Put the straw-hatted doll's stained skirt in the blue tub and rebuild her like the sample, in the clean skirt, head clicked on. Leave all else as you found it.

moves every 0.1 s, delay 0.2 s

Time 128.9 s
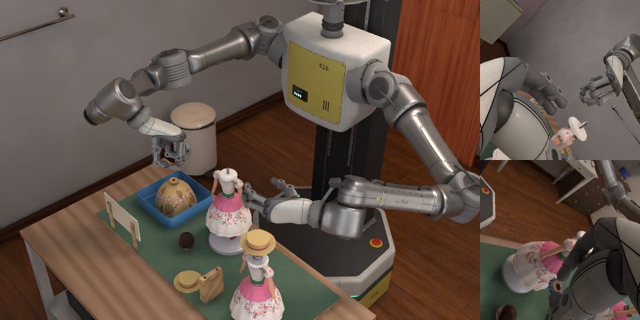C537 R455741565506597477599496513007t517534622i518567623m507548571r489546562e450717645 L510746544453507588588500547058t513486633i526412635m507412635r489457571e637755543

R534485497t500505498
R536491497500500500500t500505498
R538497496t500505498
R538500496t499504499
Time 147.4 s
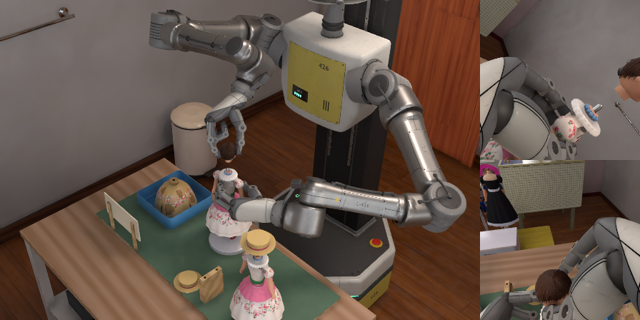C537 R489733561513582445403500477021t514523634i517573635m507548568r489546560e447695656 L490758558454507588589500546026t515471634i526429635m508430635r489453560e622761541

Lt500478493
Rt504528492i503474492 Lt500478493
R499503501t505538487i505465486 Lt500478493
R499507501t506539486i506464485 Lt500478493
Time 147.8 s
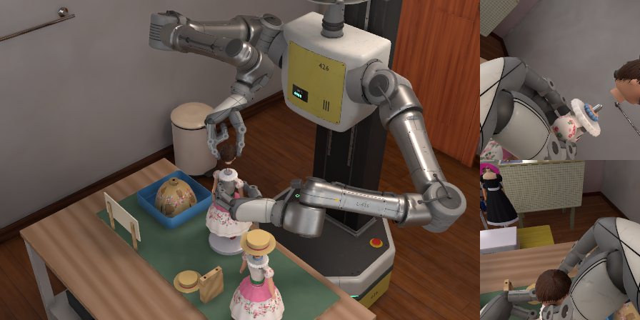C537 R489734561513582445403500477021t514523634i517573635m507548568r489546560e447695656 L490758559454507588589500546026t515471634i526429635m507430635r489453560e622762541

R499509502t506540485i507462483 Lt500478493
R500509502t506540485 Lt500478494
R500507501t505540485 Lt500478494
R500506501t505540485 Lt500478494
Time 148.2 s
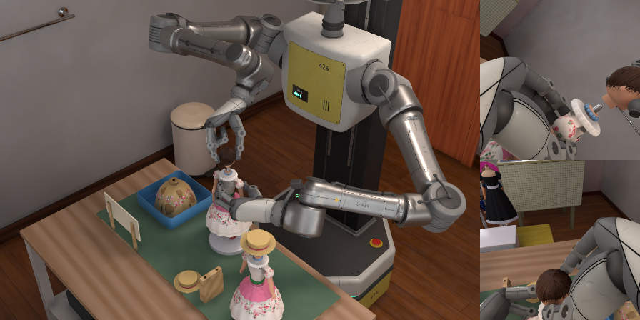C537 R488737561513582445403500477020t514524634i516573635m507548568r489546560e446697656 L490758559454507588589500546026t515472634i526429635m507430635r489453560e622762541

R500506501t505540485 Lt500478493
R500507501t505540485 Lt500478493
R500506502t505540485 Lt500478493
R500507502500500500500t505540485 Lt500478493
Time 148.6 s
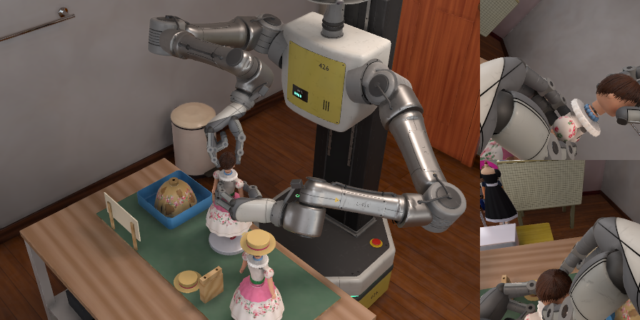C537 R488740561513582445403500477020t514524634i516573635m507548568r489546560e446699656 L490758559454507588589500546026t515472634i526429635m507430635r489453560e622762541

R499508501t505539485 Lt500478494
R499508501t505539485 Lt500478494
Rt504538486i507461483 Lt500479493
Rt504538486 Lt500478493
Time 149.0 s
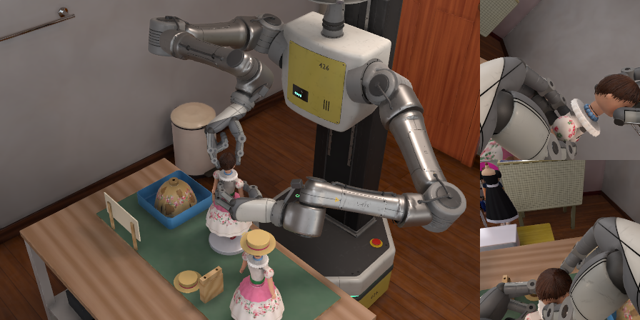C537 R489740561513582444403500477020t514525634i516573635m507548568r489546560e446699656 L490758559454507588589500546026t515471634i526429635m507430635r489453560e622762541

Rt504538486 Lt500478493
R499508501t504538486 Lt500479494
R499507501t504538486 Lt500479494
R499504501t504538486 Lt500479494
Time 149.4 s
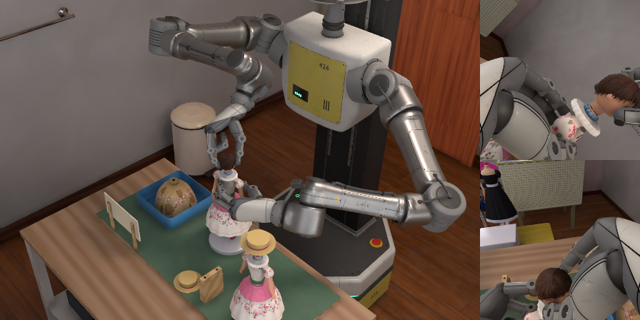C537 R489741561513582444403500477020t514525634i518573635m507548568r489546560e446699656 L490758559454507588589500546026t515471634i526429635m507430635r489453560e622762541

R500501501t504538486 Lt499478494
R500499501t504538486 Lt499478494
R500497501t504538486 Lt499478494
Rt504538486 Lt499478493
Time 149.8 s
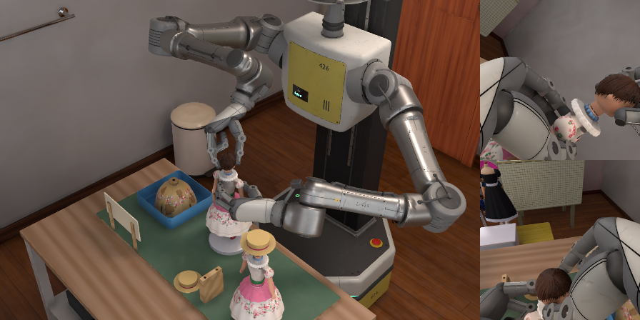C537 R488740561513582445403500477020t514524634i517573636m507548568r489546560e446699656 L490758559454507588589500546026t515472634i526429635m507430635r489453560e622762541

Rt504538486 Lt499478493
Rt504538486 Lt499478493
Rt504538486 Lt499478494
Rt503530491i504469488 Lt499483496i499509498m500507498
Rt501510498i501489497 Lt500494499i500503499m500502499
R500499501t500499500i501500500 L500502501t500500499i500499500m500499500
Ri501501500 Lt500501500
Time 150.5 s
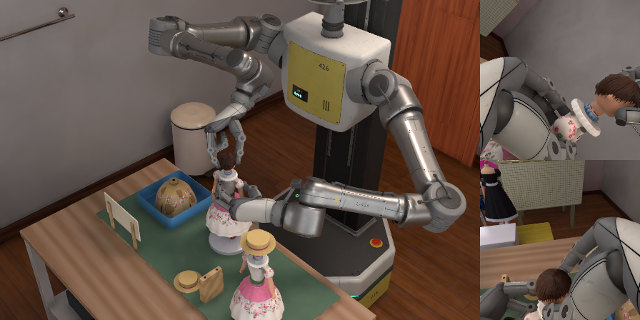C537 R488740561513582445403500477021t514524634i516573636m507548568r489546560e446699656 L490758558454507588589500546027t515472634i526429635m507430635r489453560e622761541

Li499499500m500499500
Rt500500499i500501500 Lt500501500
Rt500498500i501502500 Lt500502500i500497500m500497500
Rt499495500i500507500m500499504r500499503 Lt499506500i500493500m500493500r500501503
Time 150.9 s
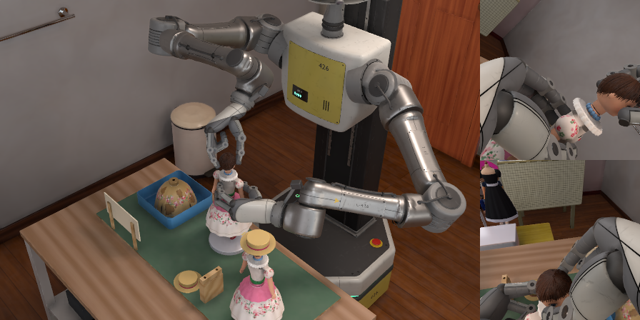C537 R488740561513582445403500477024t514522634i517576636m507548568r489546560e446699656 L490759558454507588589500546030t515474634i525427635m507428635r489453560e622762541

R499499503t499493500i500509499m500499507r500498506 L501499501t499508500i500490500m500490500r500501505
R499495505t499492500i499510500m500498508r500498508 L504498499t498510500i500489500m500488500r500501507
R499489508t499492500i499510500m500500507r500498507 L508498497i500491500m500490500r500501506
R498478510m500500505r500499505 L513498493i500495500r500501505
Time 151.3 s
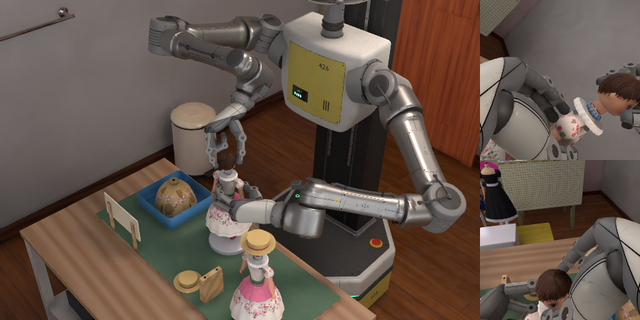C537 R488739562513582445403500477035t513515634i517585635m507547575r489544566e446698656 L491759558454507588589500546048t513482634i525417636m507418635r489455565e623762541

R497467510 L517499490r500502504
R496457505500499500500m500500502 L521499487r500501503
R493454496500496500500r500500501 L524498486e515499504
R485466483500490500500 L525492484500500500500
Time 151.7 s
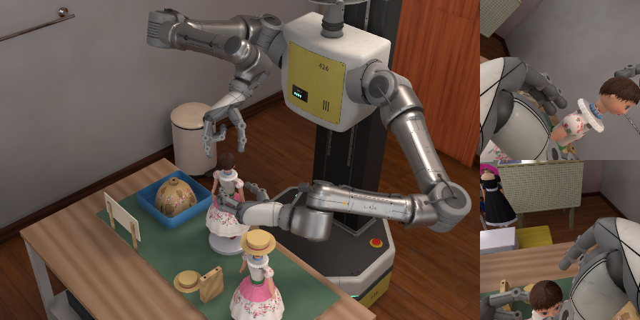C537 R487726565514582445403500476043t512510634i516592636m507547580r489543570e446691660 L498759553453507588588500547058t513486634i525412636m507412635r489457571e629763543

R476482472499485500500 L525485484500499500500
R471494467499482500500 L520477487
R471499466499481500500 L515471492500499500500
R471501466499482500500 L510476496500499500500
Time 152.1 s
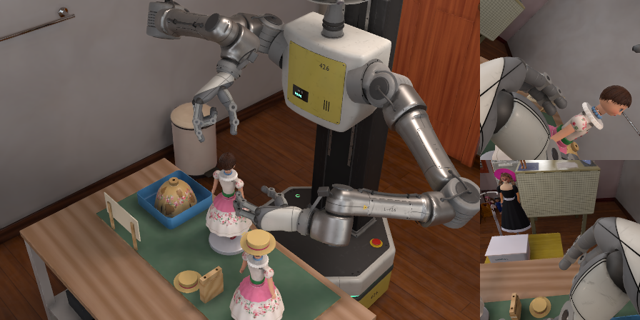C537 R479716554524583449410500457044t512509634i516592636m507547580r489543571e443693663 L508753546452507588588500548058t513486634i525412636m507412635r489456571e637758544

R472503466498482500500 L506485498
R472508465498482499500 L503492499
R472515466499482499500
R475527469498484500500
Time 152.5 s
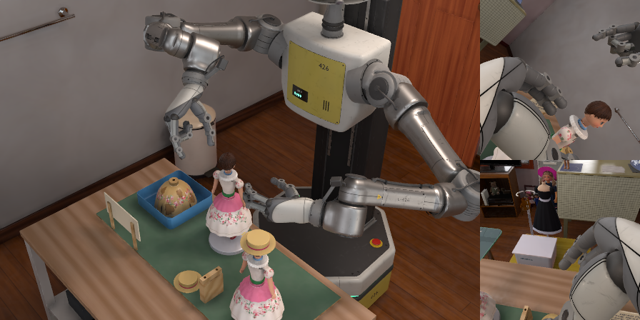C537 R467717539538582458425501434044t512509634i516592636m507547580r489543571e443703657 L511746544451507587587500549058t513486634i525412636m507412635r489456571e639754544

R479537473498486500500
R485546482498490500500
R492552490499495500500
R497553497499498500500
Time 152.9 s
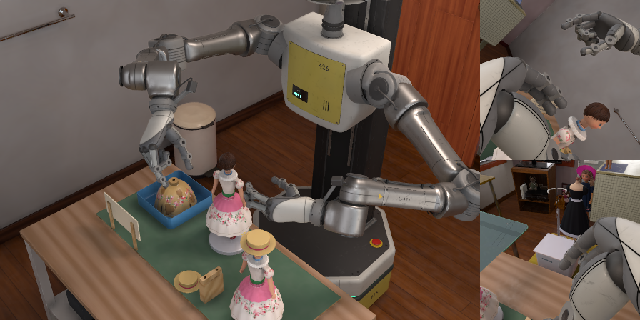C537 R458732527546582466441500419044t512509634i516592636m507547580r489543571e447716649 L511746544451507587587500549058t513486634i525412636m507412635r489456571e639754544

R499553500
R500553502
R501553502e501535502
R501552502e503534500
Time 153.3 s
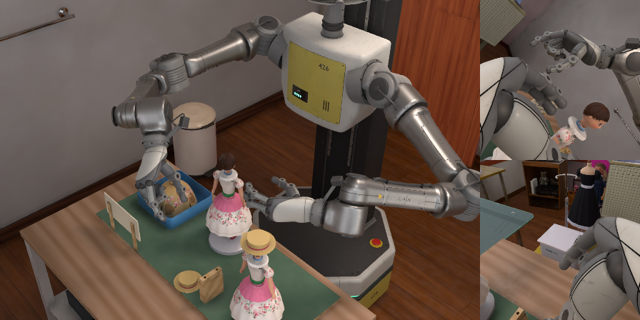C537 R457756526547582466442500418044t512509634i516592636m507547580r489543571e446730650 L511746544451507587587500549058t513486634i525412636m507412635r489456571e639754544

R501552502e505533500
R500552501
R501551501
R502548501
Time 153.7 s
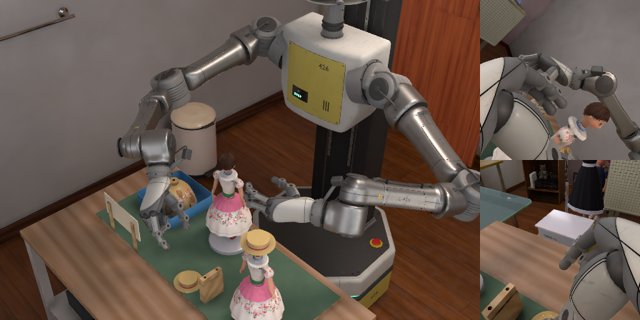C537 R457776526547582466442500418044t512509634i516592636m507547580r489543571e447745651 L511746544451507587587500549058t513486634i525412636m507412635r489456571e639754544

R504544499
R507534496
R511524495
R510514496
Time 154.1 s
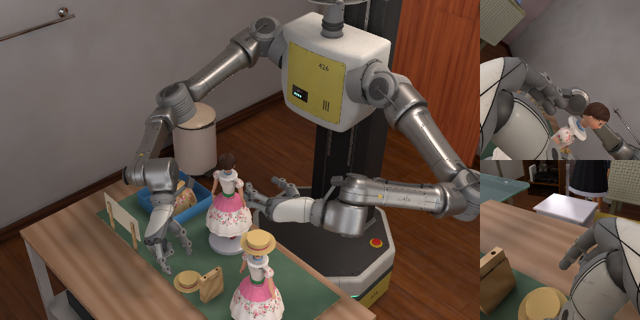C537 R458799525547582466442500418044t512509634i516592636m507547580r489543571e452755649 L511746544451507587587500549058t513486634i525412636m507412635r489456571e639754544

R506509497
R503504499
hold
hold
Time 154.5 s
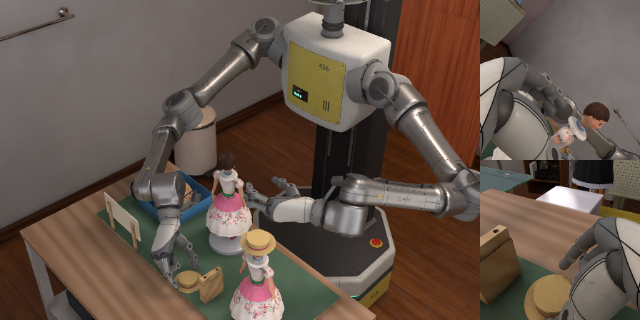C537 R461804523547582466442500418044t512509634i516592636m507547580r489543571e455757647 L511746544451507587587500549058t513486634i525412636m507412635r489456571e639754544

hold
R501499503t501503501i500497500
R501500503t501506501i500494500
Rt502509500i500491500
Rt501508500i500489500
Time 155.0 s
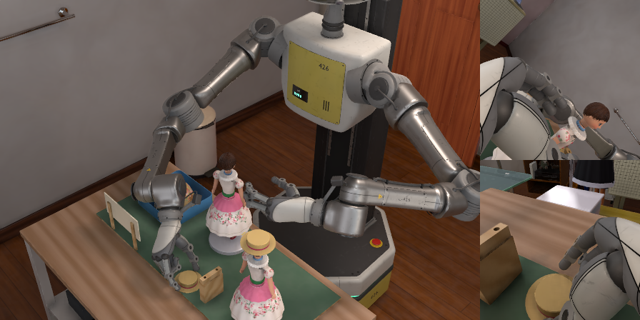C537 R461804523547582466442500419040t512512634i516589636m507547580r489543571e455758648 L511746544451507587587500549058t513486634i525412636m507412635r489456571e639754544

Rt501507500i500489500
Rt501507500i500495500
Rt499498499
Rt500503499i501494498m500500498r500500498
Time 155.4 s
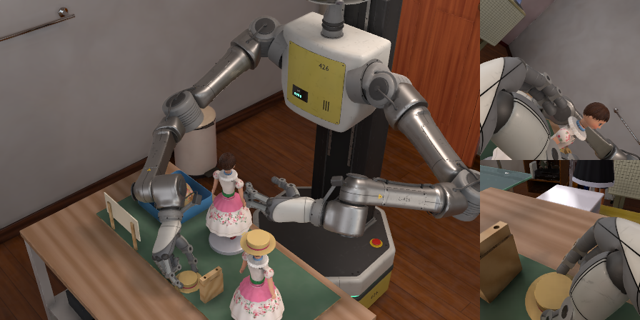C537 R461804523547582466442500419028t513519635i516580636m507547580r489543571e455758648 L511746544451507587587500549058t513486634i525412636m507412635r489456571e639754544

Rt500507499i501489498m500500496r500500497
R500498502t500510499i501490498r500500497
R500494502t501513498i501489498m500500497r500500497
R500488502t501513498i501489498m500500497r500500497
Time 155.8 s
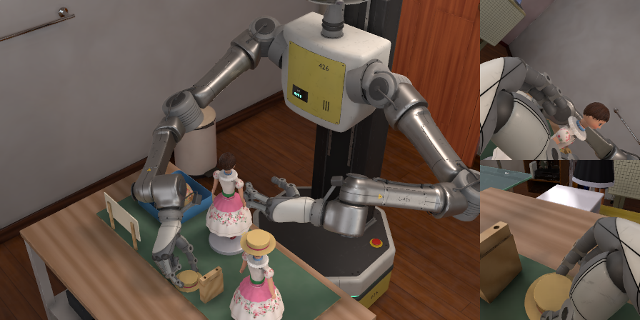C537 R461804523547582466442500419028t513518634i517577635m507547577r489543569e455758648 L511746544451507587587500549058t513486634i525412636m507412635r489456571e639754544

R501480502t501513498m500500497r500500497
R501472502t501512498m500500497r500500497
R500461501t501512499i501488498m500500497r500501497
R500453501t501511499m500500497r500501497
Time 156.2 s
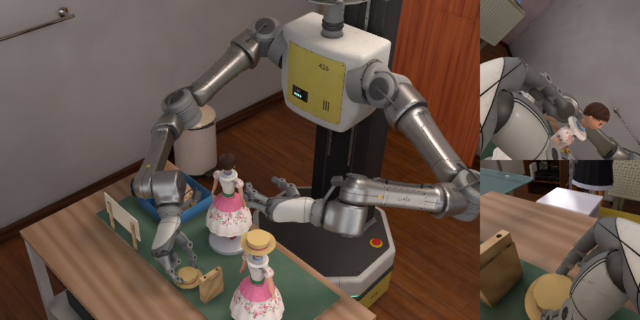C537 R461796523547582466442499419027t513519634i516578635m507547573r489543565e452753648 L511746544451507587587500549058t513486634i525412636m507412635r489456571e639754544

R501449502t500511499m500500497
R500448502t500512498m500501497r500501498
R501447502t501512498
R500447502t501512498r500501499
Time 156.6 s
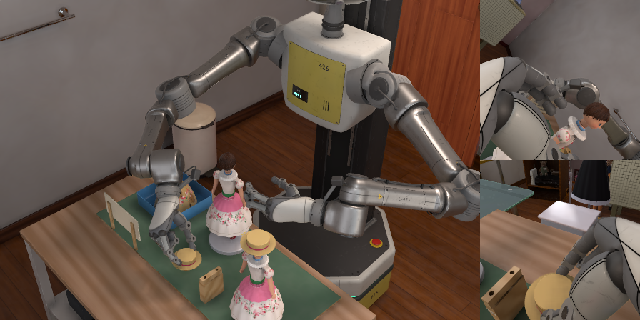C537 R461778523547582466442499419028t513518634i516577635m507547570r489544562e449741648 L511746544452507587587500549058t513486634i525412636m507412635r489456571e639754544

R500447501t500512498m500501499r500502499
R500447501t500512499e505476494
R500448502t500512499
R501449503t500512498
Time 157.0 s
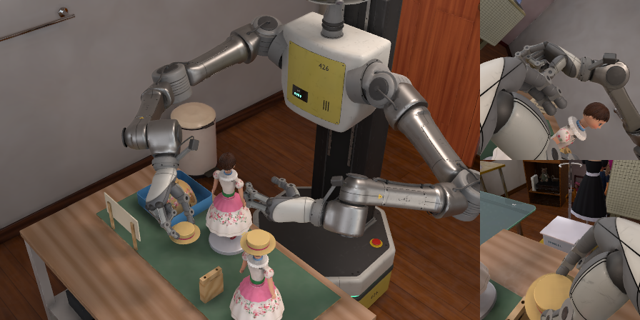C537 R461752523547582466442499419028t513518634i516577635m507548568r489547560e449729647 L511746544451507587587500549058t513486634i525412636m507412635r489456571e639754544

R503448506500502500500t500512498
R507449511500505500500t500512498
R513455519500509500500t500512498
R518463527500513500500t500512498
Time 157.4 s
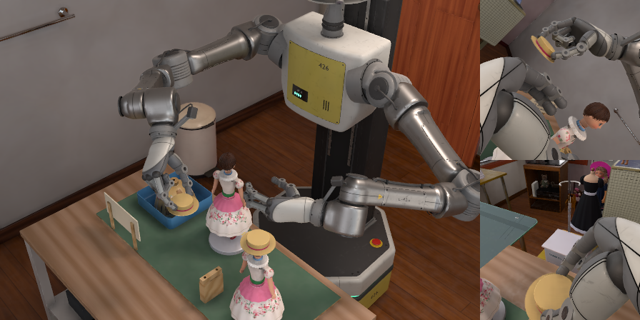C537 R462733524546582465440500420028t513518634i516577635m507549568r489547560e449715647 L511746544452507587587500549058t513486634i525412636m507412635r489456571e639754544

R522474533500516500500t500512498
R524484535500517500500t500512499
R525492535501518500500t500512499
R524497534501518500500t500512498
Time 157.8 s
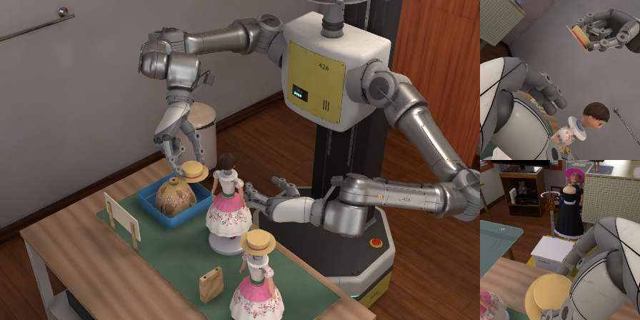C537 R472718537536581454423499437028t513518634i516577635m507549568r489547560e445702656 L511746544452507587587500549058t513486634i525412636m507412635r489456571e639754544

R524499534501517500500t500512498
R525500535501517500500t500512498
R525500535502517500500t500512498e510485496
R524503532502517500500t500512498e512487493
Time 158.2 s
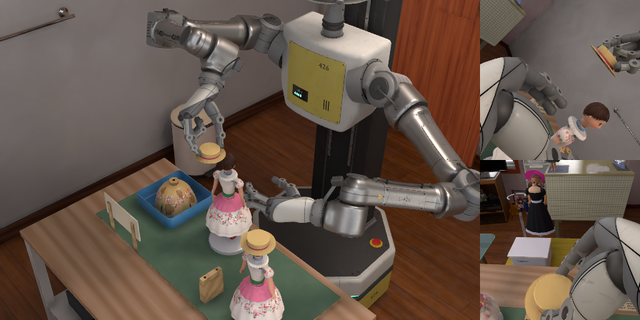C537 R480717550525581447410499457028t513518634i516577635m507549568r489547560e445692660 L511746544452507587587500549058t513486634i525412636m507412635r489456571e639754544

R517515523501512500500t500512498
R509525513501506500500t500512498
R503524506t500512498
R501516503501501500500t500512498
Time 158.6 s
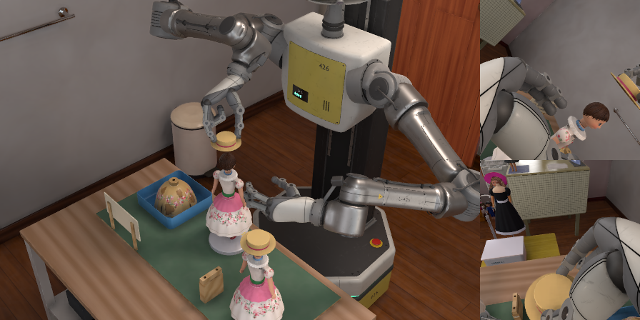C537 R488722561513581443403499476028t513518634i516577635m507549568r489547560e448689658 L511746544452507587587500549058t513486634i525412636m507412635r489456571e639754544

R501507502t500512499
Rt500512499
Rt500512498
Rt500512498
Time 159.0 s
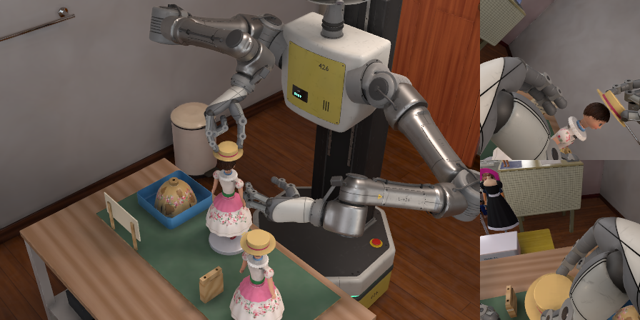C537 R489728561513582444403500478028t513518634i516577635m507549568r489547560e448691657 L511746544451507587587500549058t513486634i525412636m507412635r489456571e639754544

Rt500512498
R499499500t500512498
R498500500t500512498
R498502501t500512498
R499502501t500512498
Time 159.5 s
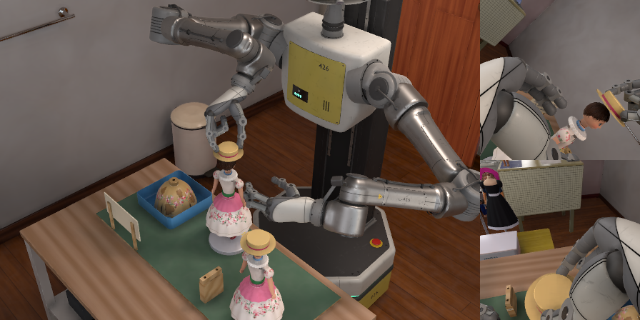C537 R488728561513582444403500478028t513518634i516577635m507549568r489547560e448691657 L511746544451507587587500549058t513486634i525412636m507412635r489456571e639754544

R500504501t500512498
R500506502t500512499
R500507502t500512499
R500506502t500512498
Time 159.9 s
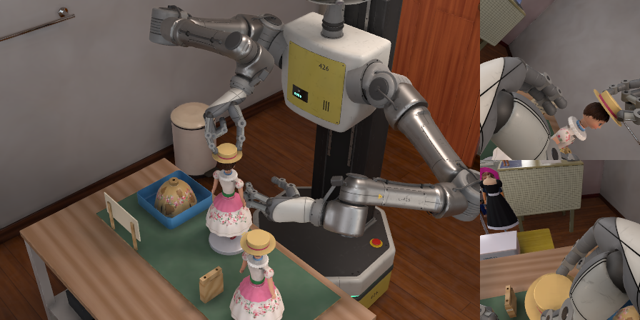C537 R488730561513582444403500478028t513518634i516577635m507549568r489547560e447692657 L511746544451507587587500549058t513486634i525412636m507412635r489456571e639754544

R501504502t500512498
R501502501t500512498
R500501501t500512498
Rt500512498
